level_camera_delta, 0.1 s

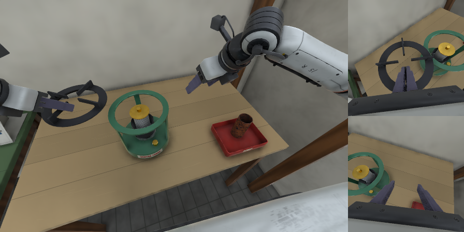R 93 315 405, -26 84 48, 88 0 47, 80. L -348 331 316, 14 83 54, 97 1 -25, 5. Base. Head -13 50. Camera 585, 0 77 64, 100 0 0

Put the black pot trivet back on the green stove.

R500500500500500500500 L542486502500506500495 B500500500 E501500
